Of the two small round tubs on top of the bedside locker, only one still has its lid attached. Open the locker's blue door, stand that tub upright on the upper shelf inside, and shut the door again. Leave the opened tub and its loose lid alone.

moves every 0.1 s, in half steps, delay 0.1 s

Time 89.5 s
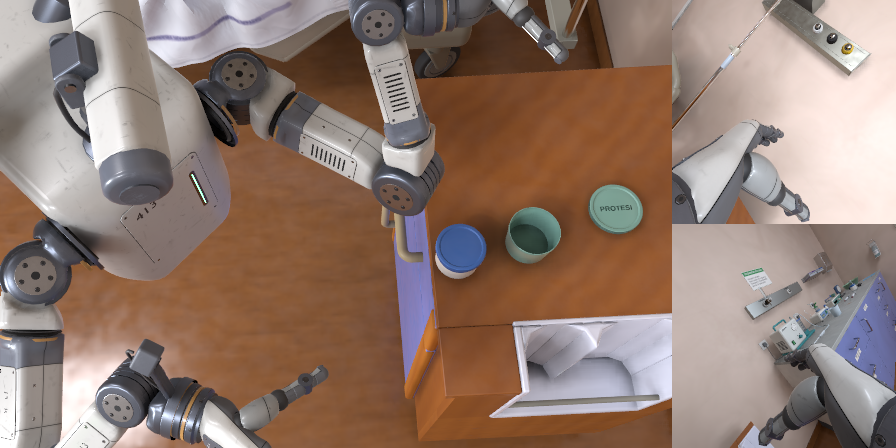C568 R495693271594519529533479408096t515488623i521606624m504606625r487607622l472604602e397736257 L562655373585506447447511416096t515512623i521394624m504394625r487393622l472396602e519720356

hold
L499508489502502501500
L499522472504506499500t500499500i500501500m500501500r500501500l500501500
L498538451509512499500t500496501i500502501e488548492
L497550435511516498500t500492502i500504501m500503500r500501500e494568513
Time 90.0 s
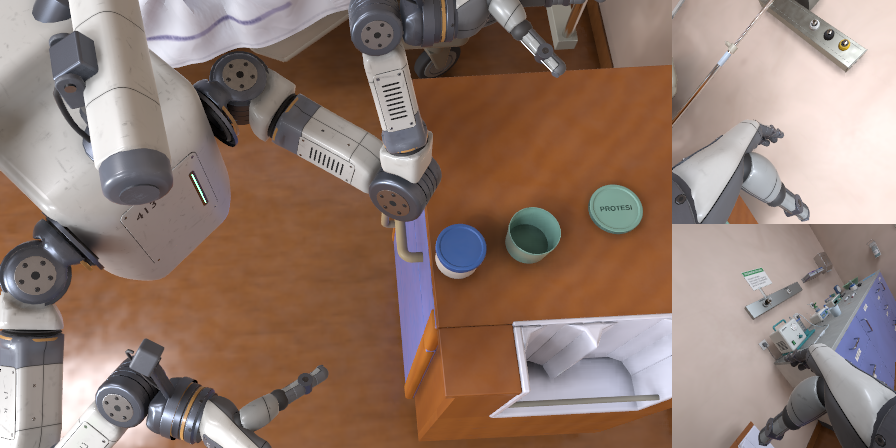C568 R495693271594519529533479408096t515488623i521606624m504606625r487607622l472604602e397736257 L562659369583507445444513418096t515511623i521395624m504394625r487394622l472397603e518722355

L494562426513518498500t500494502l500502501e493578527
L492566423515520499500t500498500i500501500r500501500e491580533
L489570420515524499500t500503499i500499500r500502500l500502502e479578524
L487572421515524499500m500501500r500503500l501502501e476574528
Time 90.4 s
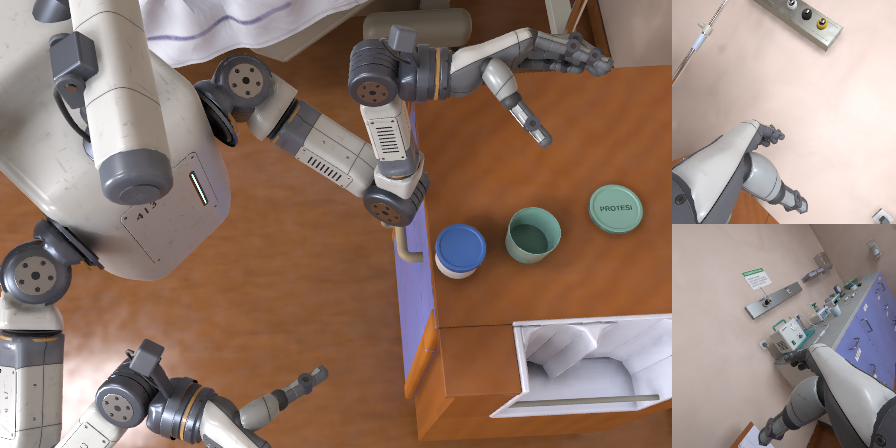C568 R495693271594519529533479408096t515488623i521606624m504606625r487607622l472604602e397736257 L560673352575512435434522429093t515505625i521398625m504397625r487395622l472399603e516739360

L484572423516524497500i500501500e472572533
L483572426516526497500t500500501i500501500m500501500l500497499e465568528
L478572427513526498500i500501500m500502500r500501500l500501501e459564528
L476576428513526498500t500498500i500501500m500501500r500501500l499497499e458560536
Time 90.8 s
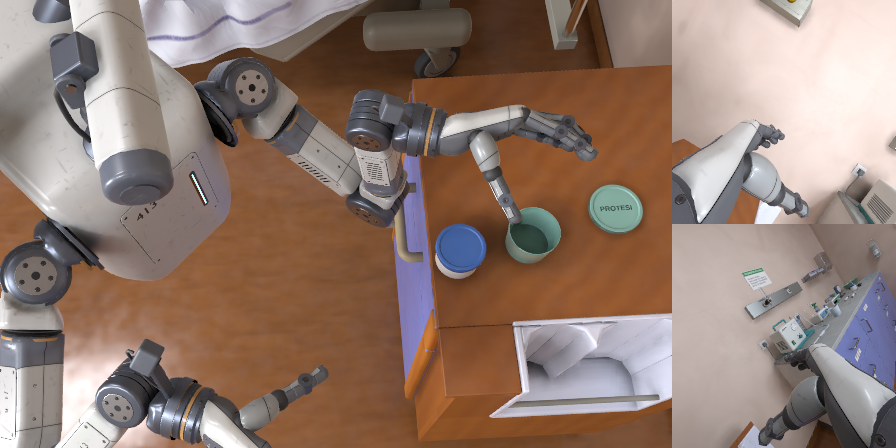C568 R495693271594519529533479408096t515488623i521606624m504606625r487607622l472604602e397736257 L556689335561519423422531445095t515509624i521399625m504398625r488398622l472398603e510754366

L473576431513528498500t500497501i500502501r500502500l500502501e457556538
L470578435511530499500t500492502i500505501m500502500r500503500l500502501e454552537
L464578437511530499500t500498501i500502500m500501500e451548538
L461578442511530498500t500492502i500505501m500503501r500502500l500502501e453542543
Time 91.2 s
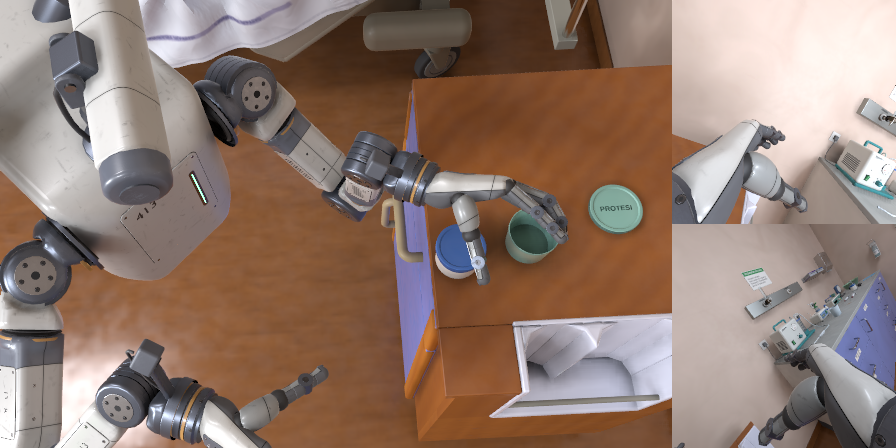C568 R495693271594519529533479408096t515488623i521606624m504606625r487607622l472604602e397736257 L549706320545525414413535465086t515502626i521403626m504400625r488400622l472400605e500767373

L455580447510530497500t500503499i500498499m500501500e452538549
L447580450509530499500t500494501i500503501m500503500r500502500l500502501e452532553
L443578457508532501500t500503498i500500499m500503500r500502500e456526555
L438578464506532500500t499500500m500501500r500503500l500502501e457520557
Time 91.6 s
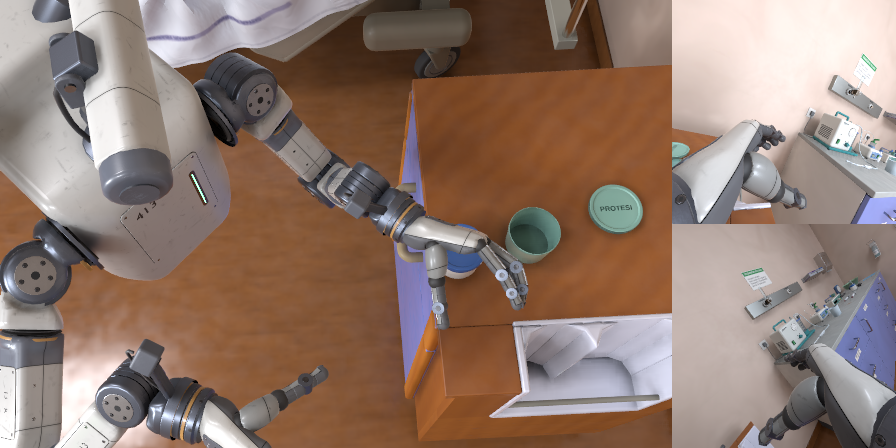C568 R495693271594519529533479408096t515488623i521606624m504606625r487607622l472604602e397736257 L538724308525531408408538488082t515500626i521404627m504402625r488402621l472402606e489775383

L434578471506530502500t500492501i500504500m500503500e460516560
L432576477508530503500t500500499i500499500m500501500r500502500l500502501
L431576480507530504500t500493500i500503501m500503500
L429576484504528506500t500505498i500501499m500503500r500502500l500502501
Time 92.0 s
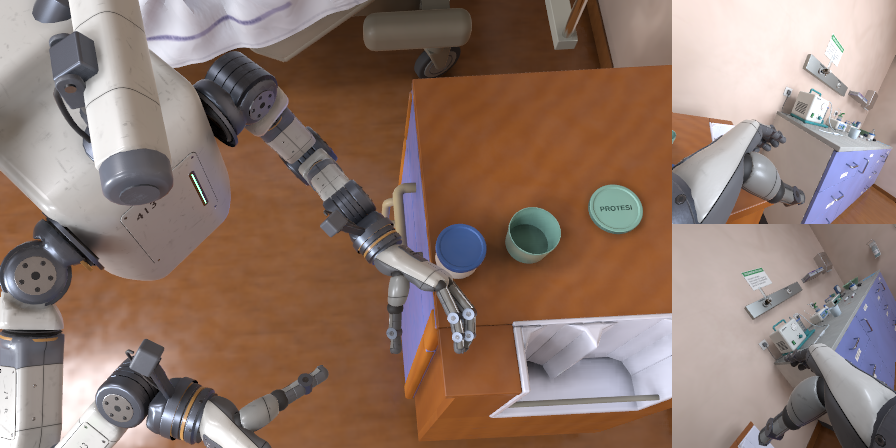C568 R495693271594519529533479408096t515488623i521606624m504606625r487607622l472604602e397736257 L522741302503536407408537511077t515497626i521405626m504405626r488405621l472404607e480779396

L430580489504526506500t500502499i500501499
L433582492504526506500t500502499i500501499m500503500r500503500l500502501
L438588496506526508500t500497500
L448590499505524510500t500489501i500505501m500504500r500503500l500502501
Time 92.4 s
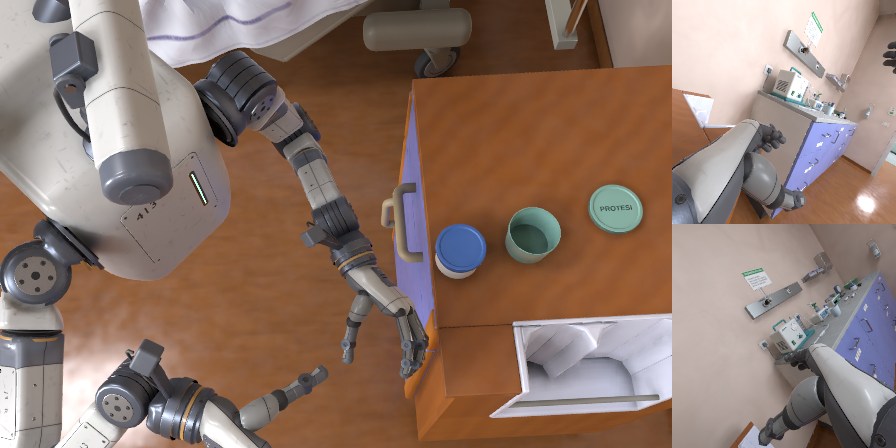C568 R495693271594519529533479408096t515488623i521606624m504606625r487607622l472604602e397736257 L506759300483538409410532531075t515498625i521408625m504408626r488408621l472407608e473778408

L454598503506522513500t500497500i500502500m500501500
L463600510506520513500t500493500i500505500m500503500r500503500l500502501
L469600517507518515500t500502500i500499500m500501500
L475604523509516518500t500493499i500504500m500504499r500503500l500502501
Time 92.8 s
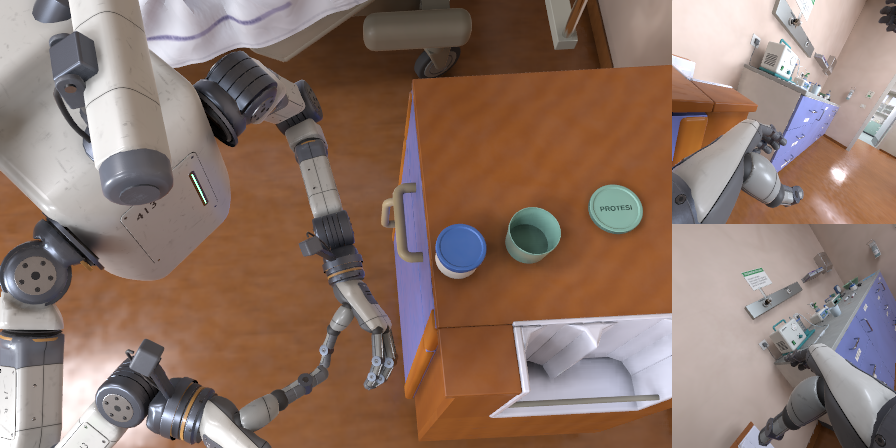C568 R495693271594519529533479408096t515488623i521606624m504606625r487607622l472604602e397736257 L496780302465540415414522546064t515491625i521412626m504411626r488411621l472409609e474774418

L481600531509512518500t500501500i500501500m500501500
L484596541511510518500t500494499i500505500m500502500r500503500l500502500
L488590553510506520500t500503500i500501500l500500499
L494584568511504523500t500501500l500501500
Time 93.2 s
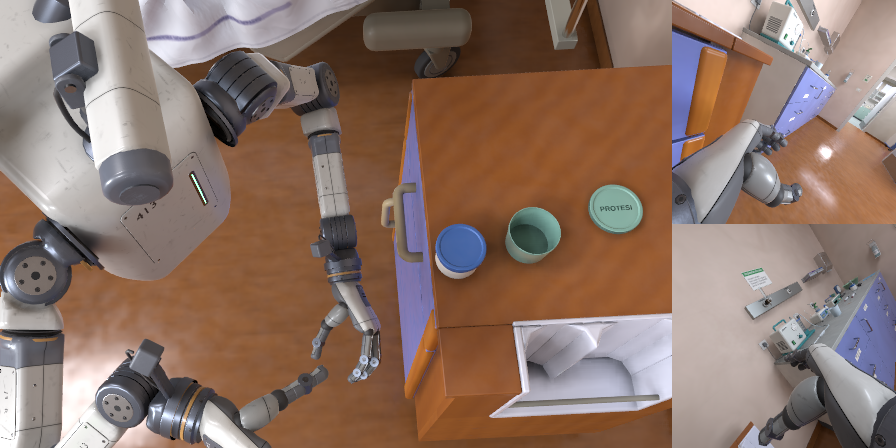C568 R495693271594519529533479408096t515488623i521606624m504606625r487607622l472604602e397736257 L491802310452539421416507554058t515487625i521415626m504414625r488414621l472412609e482768424

L496572581513500524500i500501500m500503500r500502500l500502500
L501558589513498524500i500500499m500501500
L506544595513494524500t500498500i500501500r500503500l500503500
L516532603513490524500t501490499i500505500m500502500r500503500l500504500
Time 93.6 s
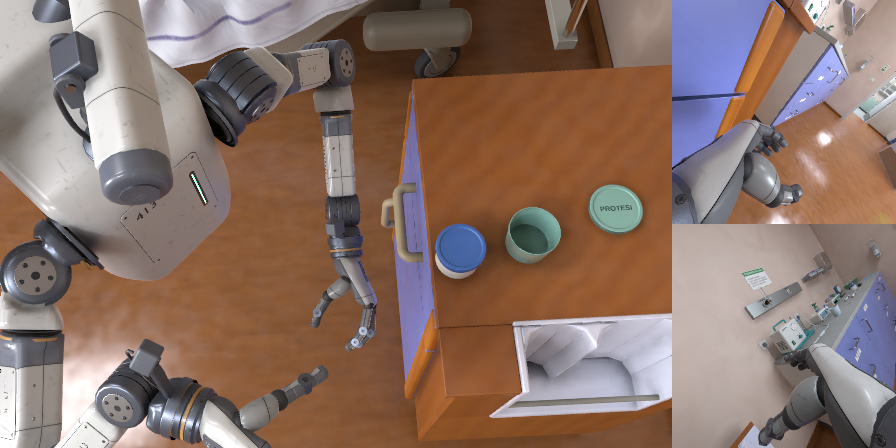C568 R495693271594519529533479408096t515488623i521606624m504606625r487607622l472604602e397736257 L491816328446537424416487553059t515489625i521416625m504416625r488416621l472414609e489760431

L519522604514486522500t500497500i500503500m500502500l500503500
L524514603514484520500t500488498i500508499m500506499r500503500l500503500e503442539
L522510603514480520500t499500500i500501500m500501500e498444537
L521510605515476518500t500494499i500503500m500502500r500503500l500502500e499442534
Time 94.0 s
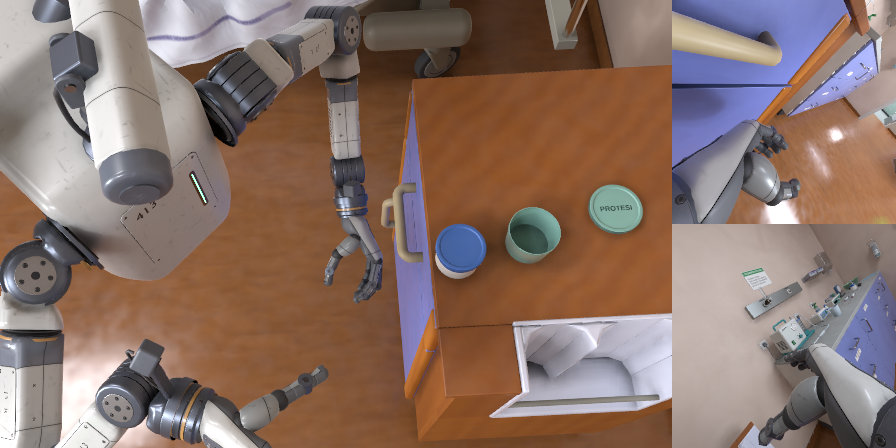C568 R495693271594519529533479408096t515488623i521606624m504606625r487607622l472604602e397736257 L495821351450537422414469541044t515480624i521422625m504419625r488420621l472418609e492747440

L517510599516472516500t500505501i500500501m500503501
L514508587514470513500t500503500i500501500m500501500l500502500
L511510578513468511500t500501500i500501500r500502500l500502500
L510514571514466509500t500499500i500502500m500501500r500501500
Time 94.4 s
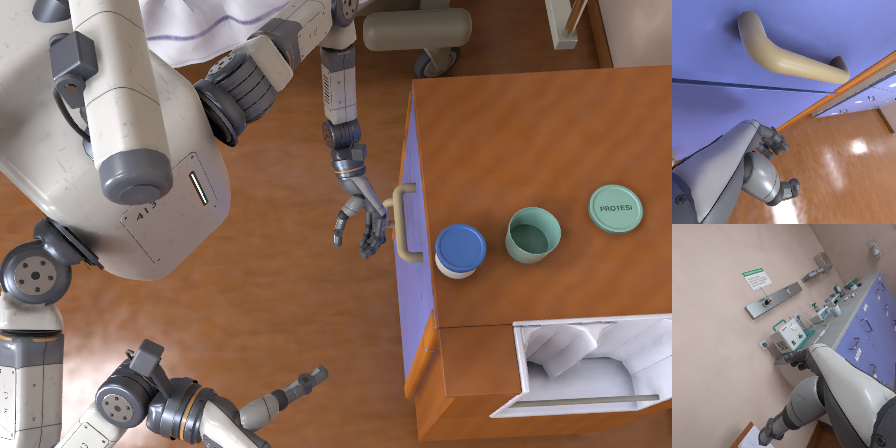C568 R495693271594519529533479408096t515488623i521606624m504606625r487607622l472604602e397736257 L499823372463541417412455517045t515482624i521423625m504421625r488422621l472420609e491736446

L508516564514464507500t500498500r500502500l500502500e485482514
L507518560515464505500t500492499i500505499m500503499r499503500l500503500e494488506
L507520555516466503500t500499500i500502500m500501500e497494503
L506522551515466501500t500494499i500504499m500502499r500502500e495500502
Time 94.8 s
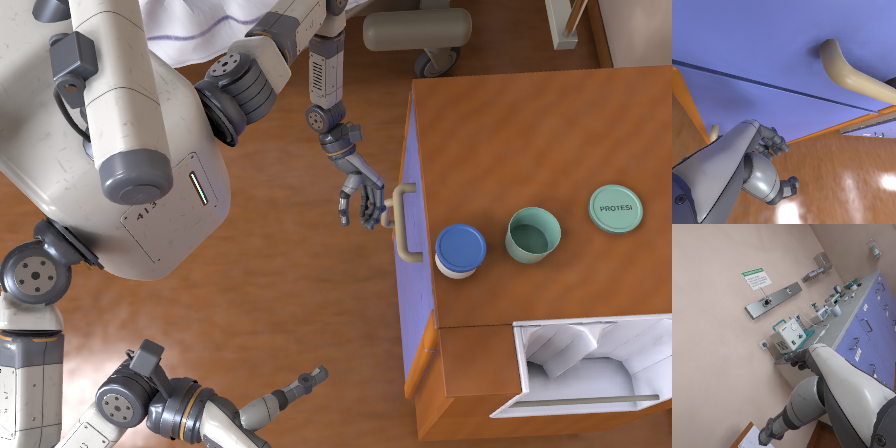C568 R495693271594519529533479408096t515488623i521606624m504606625r487607622l472604602e397736257 L502827386483549414414450489038t515477624i521427625m504423625r487425622l472423609e488731449

L503522546513464500500t500502501i500500501m500504501e496506501
L502524543513464500500t500497500i500502500m500501500e492514499
L499528540515464499500t500503500i500499500m500502500e490520499
L497530539515464499500t500503500e486526497
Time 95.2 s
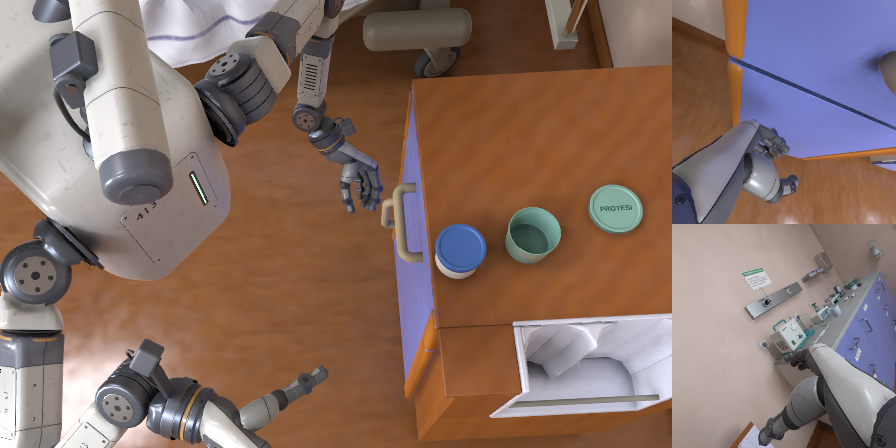C568 R495693271594519529533479408096t515488623i521606624m504606625r487607622l472604602e397736257 L503832397506558418421453461035t515476624i521428625m504425625r488426622l472424609e487732449

L497530535514466496500e480530497
L497532533514464496500
L497534528514464496500
L495534528515464494500
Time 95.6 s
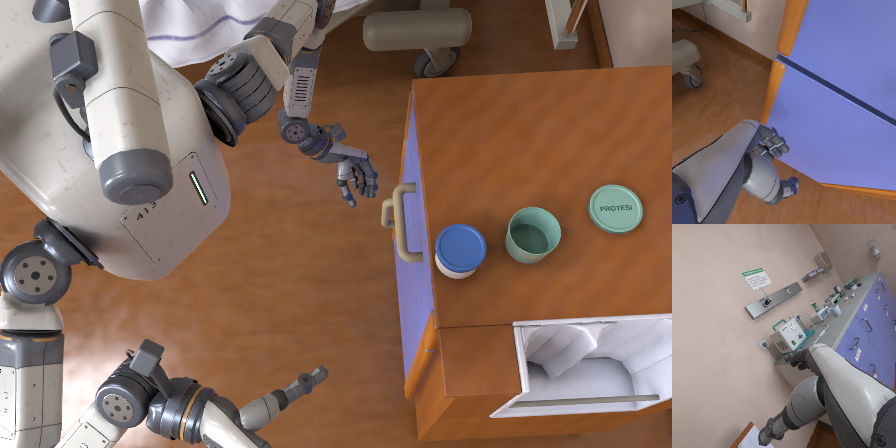C568 R495693271594519529533479408096t515488623i521606624m504606625r487607622l472604602e397736257 L503840405530566431435461434038t515480624i521427625m504426625r488426622l472424609e480741449

L493534525515466494500
L492534523517466493500
L491534520517466493500
L492534518515466493500
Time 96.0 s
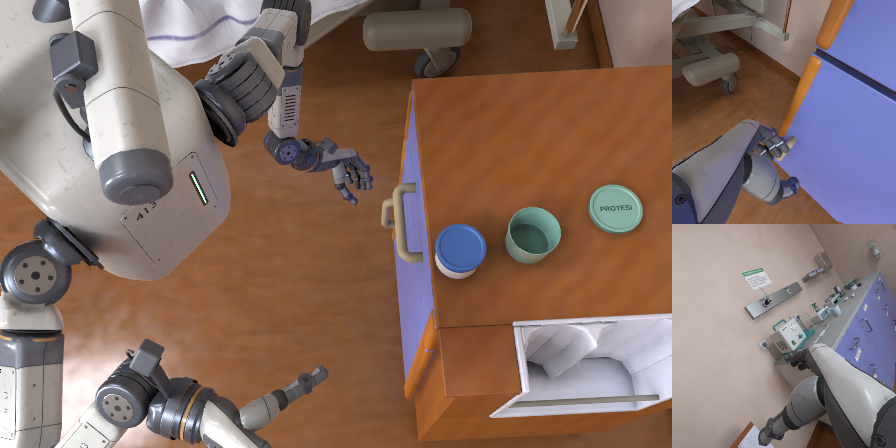C568 R495693271594519529533479408096t515488623i521606624m504606625r487607622l472604602e397736257 L502847410547571447450472418038t515480624i521427625m504426625r488426622l472424609e472749447

L490536516516466491500
L489536513518466491500
L490532509518468491500
L493530508517470493500
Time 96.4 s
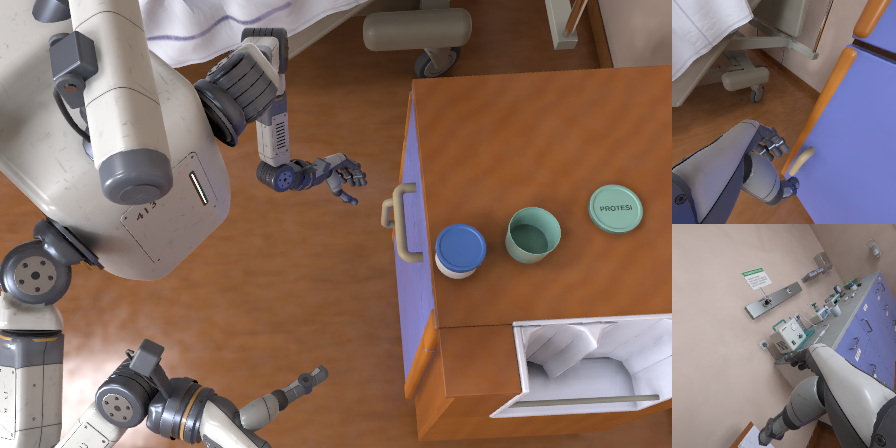C568 R495693271594519529533479408096t515488623i521606624m504606625r487607622l472604602e397736257 L501855414562573470472485405038t515480624i521427625m504426625r488426622l472424609e462760439

L494526504515474493500
L497522503513478494500
L499514502510482495500
L500510500507488498500
